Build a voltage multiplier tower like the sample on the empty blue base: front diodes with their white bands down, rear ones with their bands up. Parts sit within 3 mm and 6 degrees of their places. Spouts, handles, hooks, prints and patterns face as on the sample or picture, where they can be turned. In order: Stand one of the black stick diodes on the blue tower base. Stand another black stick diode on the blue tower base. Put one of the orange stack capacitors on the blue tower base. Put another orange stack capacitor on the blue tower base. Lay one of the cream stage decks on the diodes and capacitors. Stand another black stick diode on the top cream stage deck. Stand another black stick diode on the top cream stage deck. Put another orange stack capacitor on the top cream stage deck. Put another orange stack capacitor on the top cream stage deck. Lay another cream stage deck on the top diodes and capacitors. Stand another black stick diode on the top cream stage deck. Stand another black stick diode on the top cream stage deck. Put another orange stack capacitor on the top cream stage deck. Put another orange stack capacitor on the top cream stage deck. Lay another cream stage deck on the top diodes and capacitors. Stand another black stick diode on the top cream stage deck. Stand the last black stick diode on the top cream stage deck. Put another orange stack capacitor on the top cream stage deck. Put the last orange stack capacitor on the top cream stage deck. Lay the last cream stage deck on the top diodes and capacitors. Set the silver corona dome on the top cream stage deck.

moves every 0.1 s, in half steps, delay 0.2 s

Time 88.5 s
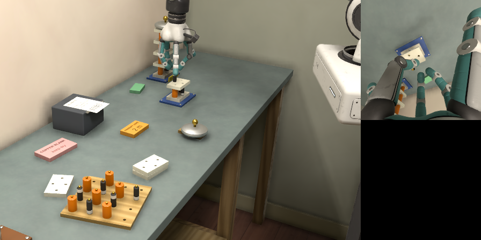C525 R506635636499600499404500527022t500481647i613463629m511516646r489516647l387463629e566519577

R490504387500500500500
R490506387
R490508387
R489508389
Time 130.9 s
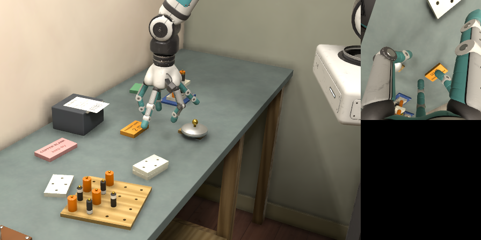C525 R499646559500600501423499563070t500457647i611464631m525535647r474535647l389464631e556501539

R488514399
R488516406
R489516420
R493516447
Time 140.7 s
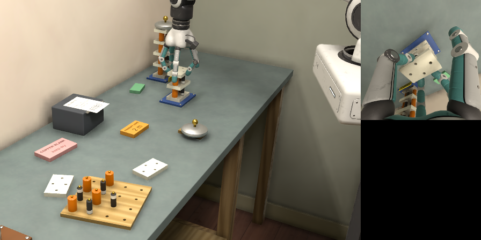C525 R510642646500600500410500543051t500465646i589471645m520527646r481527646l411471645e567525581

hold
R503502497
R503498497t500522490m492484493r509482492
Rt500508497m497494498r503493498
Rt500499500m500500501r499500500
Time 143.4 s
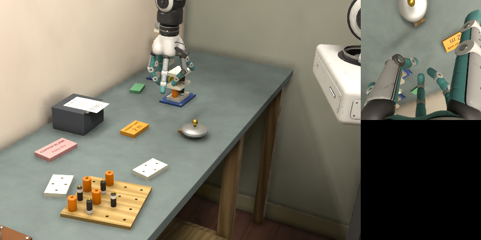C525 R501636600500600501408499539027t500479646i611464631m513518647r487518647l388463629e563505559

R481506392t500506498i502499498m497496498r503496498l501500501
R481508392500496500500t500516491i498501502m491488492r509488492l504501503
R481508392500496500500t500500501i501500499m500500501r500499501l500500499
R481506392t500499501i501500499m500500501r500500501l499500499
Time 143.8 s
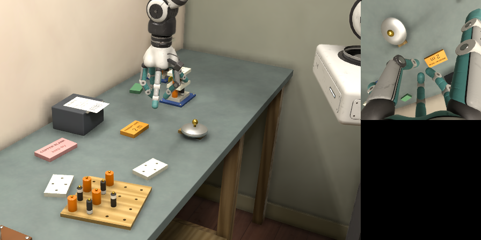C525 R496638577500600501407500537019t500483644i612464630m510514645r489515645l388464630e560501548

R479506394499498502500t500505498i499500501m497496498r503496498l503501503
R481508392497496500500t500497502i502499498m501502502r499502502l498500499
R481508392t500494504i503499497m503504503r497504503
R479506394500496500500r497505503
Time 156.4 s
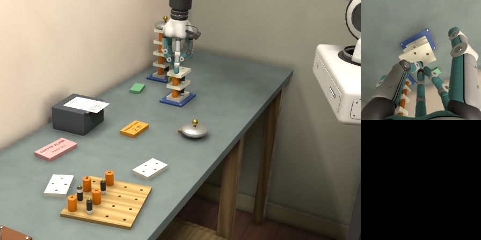C525 R507635647497600500404497527007t500489647i589471646m507509647r493510646l411471645e567522580

Rt500500499m500500499r500500499
Rt500497500i502499499m502502500r499502500l498499499
Rt500494500i509497495m504505500r497505500l491497495
Rt500494500i515495492r496505500l487496493
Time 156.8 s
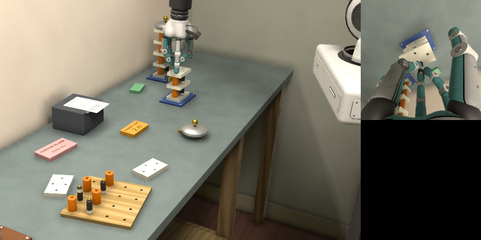C525 R507635647497600500404497527011t500487646i589471645m508511647r492512646l411471645e568522580

Rt500497500i515495491m502503500r498503500l483495490
R501494498i511496492r500500501l486496491
R501480498i508497493l490497492
R501466496i507498494l495498495
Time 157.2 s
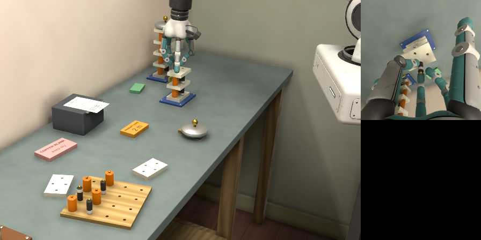C525 R507635647497600500404497527022t500481646i604466637m511516647r489516646l395466636e568522580

R498462480i507498494l497499497
R492468460i504499496l496499496
R484480432l496499496
R481494408i502499498
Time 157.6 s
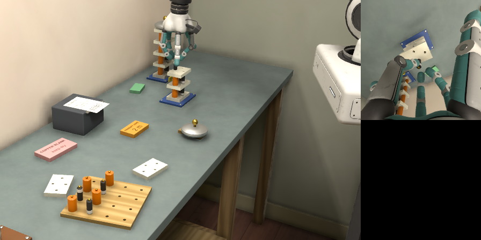C525 R507629645497600500404497527022t500481646i611464631m511516647r489515647l391464632e568518578

R478502393i504499496
R476506389i504499496
R475510390498500499500
R476512391
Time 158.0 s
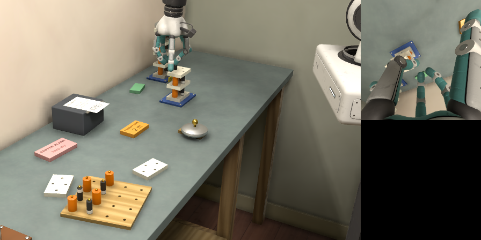C525 R502628625497600501404497527022t500481646i611464631m511516647r489515647l390465632e567509569

R476512391
R476512391
R476514391
R476512391
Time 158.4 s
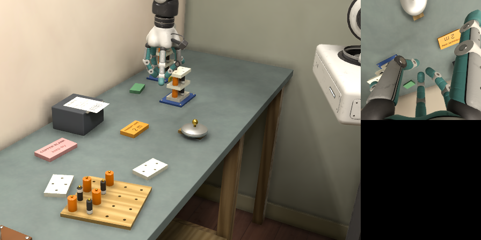C525 R496631601498600500404498527022t500481646i611464631m511516647r489515647l390465632e563504558

R476512391
R476512391498500499500
R475512393
R475514393
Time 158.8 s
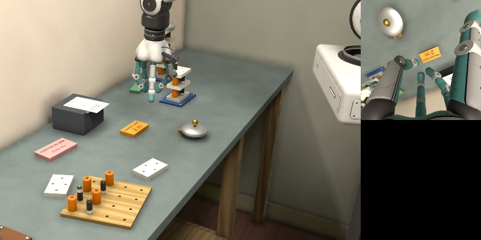C525 R490634577498600500404498527022t500481646i611464631m511516647r489515647l390465632e559501548

R477514394
R475512393500500500500
R475512393
R475514393
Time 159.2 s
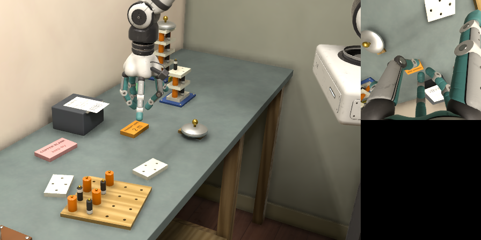C525 R484637554499600500404499527022t500481646i611464631m511516647r489515647l390465632e555502537

R477512394
R477512394498498499500
R477512394
R475514393
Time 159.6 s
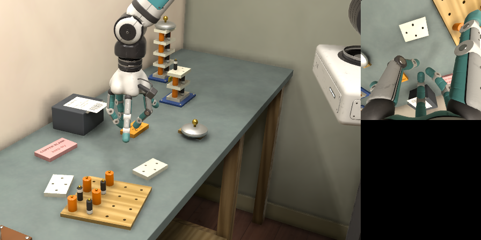C525 R478640530499600501404499527022t500481646i611464631m511516647r489515647l390465632e550504526

R477514394
R475514396
R477514403
R481516414
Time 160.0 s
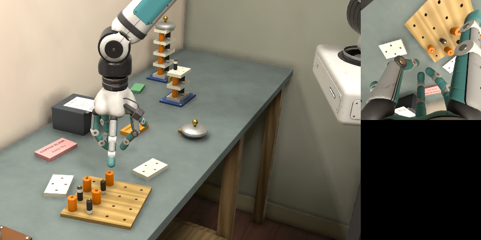C525 R472644507500600501404499527022t500481646i611464631m511516647r489515647l390465632e546510514

R488516443
R494516469
hold
R501502498
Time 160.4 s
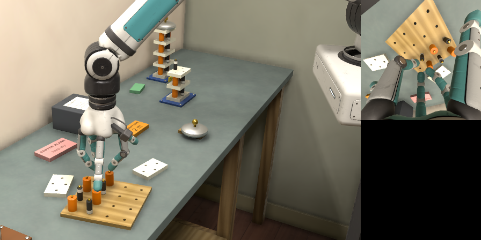C525 R468648490500600501404499527022t500481646i611464631m511516647r489515647l390465632e543517505

hold
hold
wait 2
R503498505
R502498507
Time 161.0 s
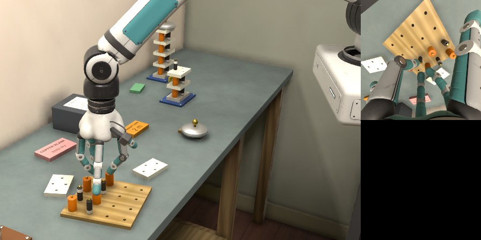C525 R467649489499600500404499527022t500481646i611464631m511516647r489515647l390465632e543518504

hold
hold
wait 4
R503508503498502499500
R503522503
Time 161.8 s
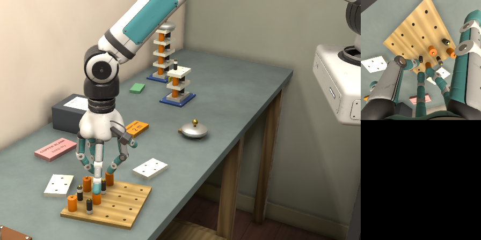C525 R467649490499600500404499527022t500481646i611464631m511516647r489515647l390465632e543518504

R503534503
R502538501
R502532501
R502520501
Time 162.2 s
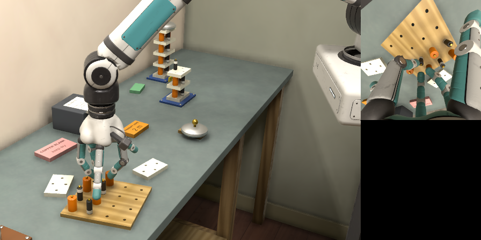C525 R468653490500600500404500528022t500481646i611464631m511516647r489515647l390465632e541521504

R502508501
hold
R502498501
Rt500503501i502499498m498497500r502496500l497499497
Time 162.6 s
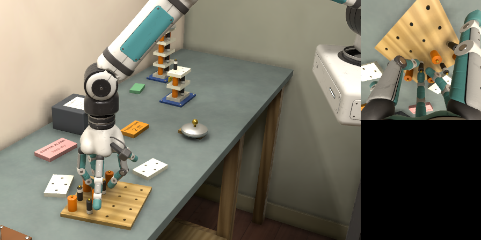C525 R468659490500600500404500528022t500481646i611464631m511516647r489515647l390465632e540525504

Rt500504501m497496500r503495500
Rt500505500m497496500r504495499
Rt500506499m497495499r504495499
Rt500506500m497495500r504495500
Rt500501500m497496500r500499500
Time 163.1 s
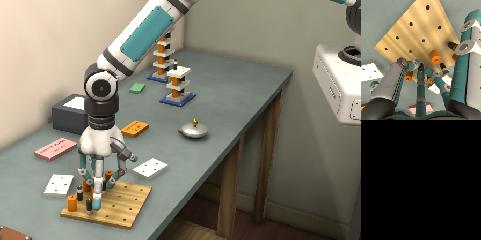C525 R468659490500600500404500528013t500485647i611464631m509513647r492511647l390465632e540525504

Rt500511493i500500499m494492494r506492493l498499498
Rt500521485i498501502m489485487r512484486l501500500
Rt500529477i495502504m485480480r516479480l504501503
Rt500527479i494502505m485480482r515479482l505502504
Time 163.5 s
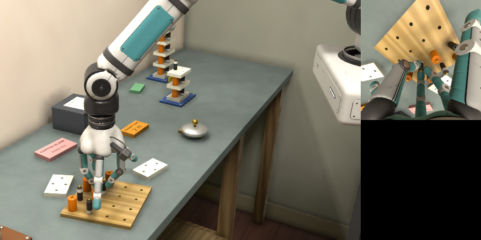C525 R468659490500600500404500528008t500487647i611464631m507510648r493509647l391465632e540525504

R503488503i494502505l504501503
R503472503i494502505l502501501
R504448511
R508426525501502498500
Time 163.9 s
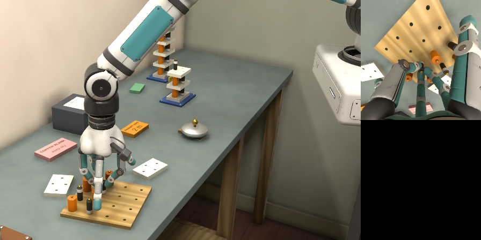C525 R468658490500600500404500528006t500489646i604466637m507510646r494509646l399467639e540524504

R517420548l498499498
R524430575500502500500
R528448594500504500500
R532464602
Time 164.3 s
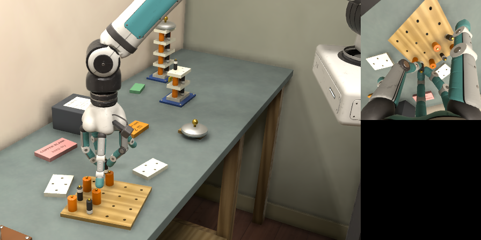C525 R469645495500600500404500528006t500489646i600467640m507510646r494509646l404469643e545514507

R532478605500502500500
R533484606500504500500
R535488608
R534490609501502498500
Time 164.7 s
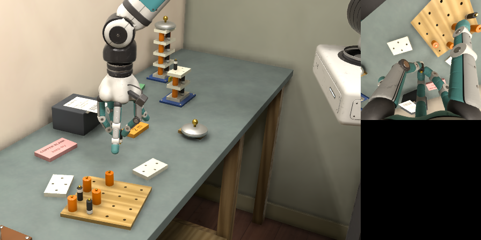C525 R476636517500600500405500530006t500489646i600468640m507510646r494509646l405469643e550504518

R534492609501502498500
R532492608500504500500
R535492608500504500500
R534492609
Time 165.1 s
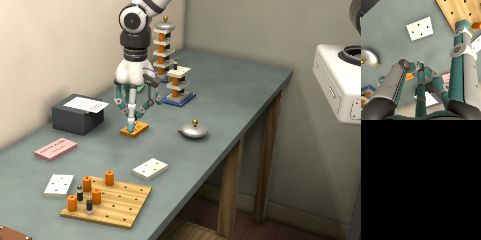C525 R483635540500600500405500532006t500489646i600468640m507510646r494509646l405469643e554500529

R532490608501502498500
R533490606501504498500
R533490606502504501500
R533490606502504501500
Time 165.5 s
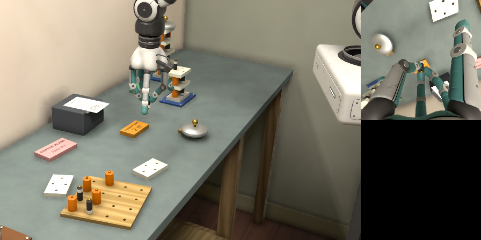C525 R490633564501600499406501534006t500489646i600468640m507510646r494509646l405469643e558499540

R532492608
R533492606501502498500
R533492606500504500500
R533492606
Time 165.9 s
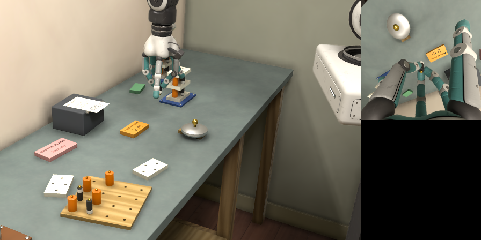C525 R497631587500600499407500537006t500489646i600468640m507510646r494509646l405469643e563499551

R533492606503502500500
R535490605503504500500
R532490605
R532492605500504500500
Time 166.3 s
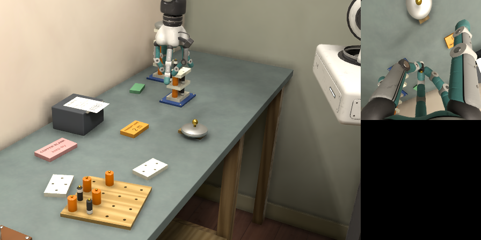C525 R504630610500600499408501539006t500489646i600468640m507510646r494509646l405469643e566503562

R531496599
R531498591
R523500572503502500500
R514506543
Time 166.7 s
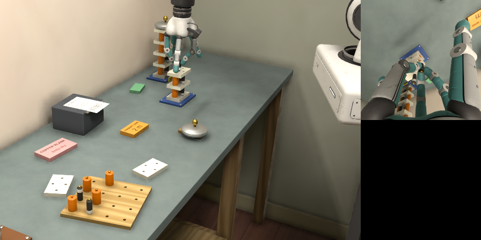C525 R511629633500600499409501541006t500489646i600468640m507510646r494509646l405469643e570509572

R507506516
R503502503500500500500t500525481m484480482r514479483
hold
hold
